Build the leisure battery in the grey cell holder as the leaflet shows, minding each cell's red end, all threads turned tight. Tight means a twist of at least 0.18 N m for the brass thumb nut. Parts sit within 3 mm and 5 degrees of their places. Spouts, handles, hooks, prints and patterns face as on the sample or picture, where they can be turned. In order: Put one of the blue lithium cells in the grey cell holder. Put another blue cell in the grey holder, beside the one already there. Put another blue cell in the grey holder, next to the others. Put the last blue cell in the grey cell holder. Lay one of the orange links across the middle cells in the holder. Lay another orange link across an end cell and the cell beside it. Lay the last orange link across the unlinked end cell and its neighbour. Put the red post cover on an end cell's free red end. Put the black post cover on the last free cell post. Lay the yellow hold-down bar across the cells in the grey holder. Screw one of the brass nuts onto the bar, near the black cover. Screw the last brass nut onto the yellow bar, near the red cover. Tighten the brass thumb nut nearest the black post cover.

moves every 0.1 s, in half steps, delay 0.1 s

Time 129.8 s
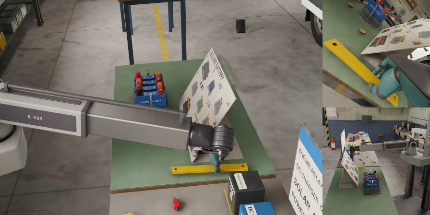C532 R536729511509600500497500600022t515528622i523565623m506565623r492528568l483530559e512673488

R479402482500510500500
R463396478500516500500
R439404490502530500500r500500497l500501499
R421422516504544503500
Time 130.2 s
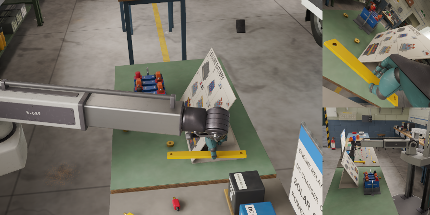C532 R532711508509600500503500600022t515528622i523565623m506565623r492529566l483531557e505660486

R417442551504550503500
R426456581502548500500
R435464601502546500500
R442472608502544500500
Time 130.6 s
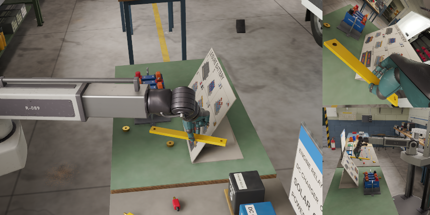C532 R514697519508600498540498592022t515528622i523565623m506565623r492528564l483531556e475647500

R448476611502540500500t502528488
R451480614502538500500
R453482616502538502500
R455484618502538502500
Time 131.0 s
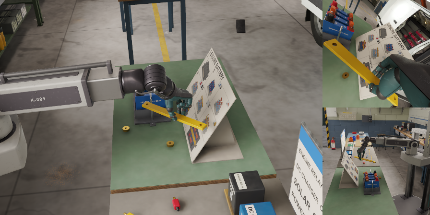C532 R503692542507600497565498576022t515528622i523566623m506565623r492528564l483531556e457644523

R457488619502538500500
R459492619502536500500t502527489m500484493
R461496617500536502500
R463498620500536502500
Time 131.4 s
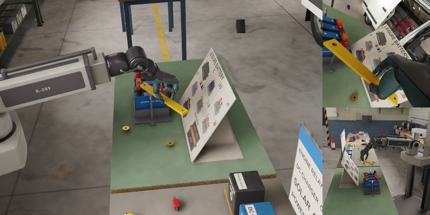C532 R493690567506600496583498556022t515528622i523566623m506565623r492528564l483531556e445642547

R465500620500536500500
R465502620500534500500
R466506614500532502500
R468508608500530502500
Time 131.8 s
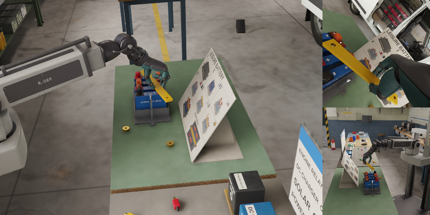C532 R486690592504600493594499534022t515528622i523565623m507565623r492528564l483531556e437643573

R472512597500528502500
R476514585500524502500
R481518570500520502500
R487518555500516500500
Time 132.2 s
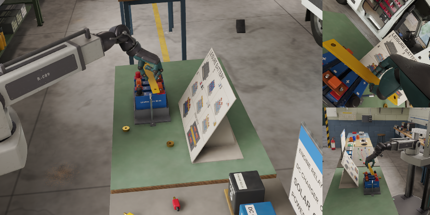C532 R480692612502600492599500516022t515528622i523565623m507565623r492528564l483531556e433645593

R492520537500512500500
R495522521
R498516510502502502500
hold
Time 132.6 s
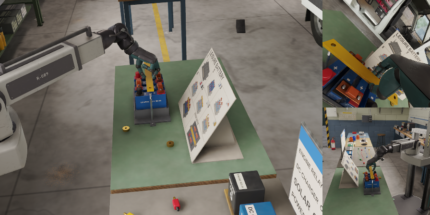C532 R477697619501600491600500508022t515528622i523565623m507565623r492528564l483531556e432648600

hold
R502498498500500500500
hold
R502500498
R503508496
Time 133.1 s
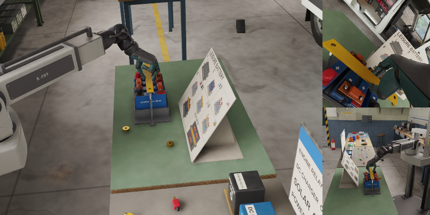C532 R477697619501600491600500508022t515528622i523565623m507565623r492528564l483531556e432648600

R503518496498500500500
R503524496
R502526498
R502526498
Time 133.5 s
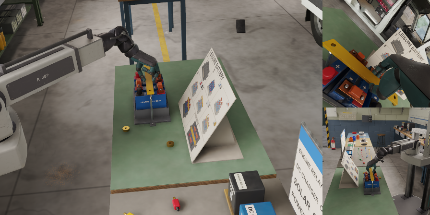C532 R478701619501600491600500508022t515528622i523565623m507565623r492528564l483531556e432652600

R502526498
R502524498
R502520498i499487497m498483492
R502510498
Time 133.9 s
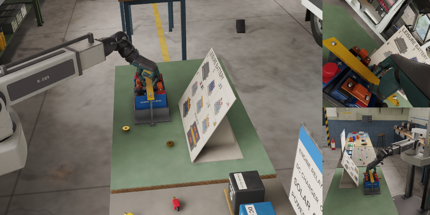C532 R478706619501600490600500508022t515528622i523565623m507565623r492528564l483531556e432655600

R502504498
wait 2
Rt502523491i498489497m500486494
R503504496t501510497i499495499m500494498
Rt500499500i500501500m500501500r500500501
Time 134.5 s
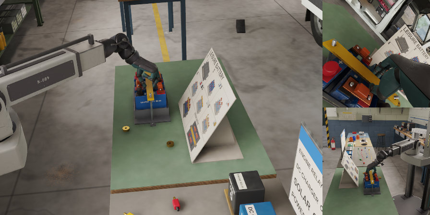C532 R478707619501600490600500508023t514527622i523565623m506565623r492528564l483531556e432656600

Rr500501500
R502502498i500501500r500500499
R502498498t500499500i500501500m499501500r500500499
R503480494t500498500i500502500m499503500r500500501
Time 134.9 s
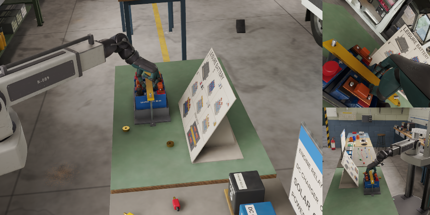C532 R477707619501600490600500508026t514526622i524567623m506567623r492529564l483531556e432656600

R504460488500498500500t500498500i500502500r500500501
R507444469502490500500t500495500i500505500m500508499r500500503l500500502
R511442443502482502500t500495500i500506500m501507499l500499506
R519464410502470502500r499502509l500500510
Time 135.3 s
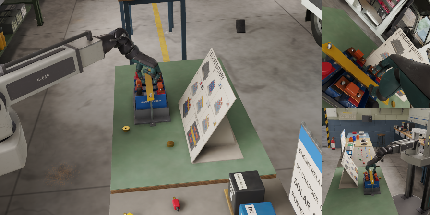C532 R478697613501600491599500515036t514521622i524572623m505574623r492529567l483531558e433647592

R524492386502460502500m501501500l500501509
R528522377503456505500t501500500i500501500r499501506l500501504
R531540379503456505500r500501503l500501502
R536556386504454503500r500501503l500501502
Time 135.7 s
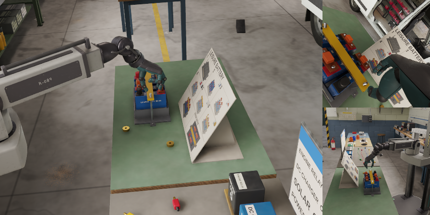C532 R483698592501600493592502540040t515520622i524575623m506575623r491530575l482532566e436647572

R540562391504454503500l500501505
R539566397504456503500
R538566405504458503500l500500502
R534560414504462503500l500500501
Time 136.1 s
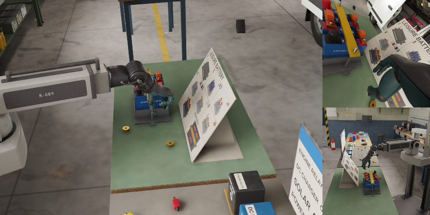C532 R490711570500600497574502567039t515520622i524575623m506575623r492532578l482532570e446657546

R530554424504466501500
R524546439504474501500
R518542450502480500500
R511536467500486500500
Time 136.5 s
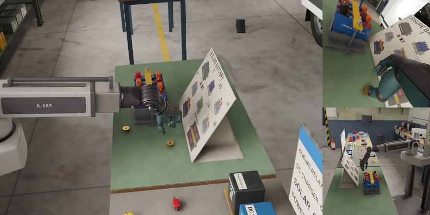C532 R496723554500600500556500583039t515520622i524575623m506575623r492532578l482532570e459669527

R509530479500492500500
R505518493
hold
R500500500
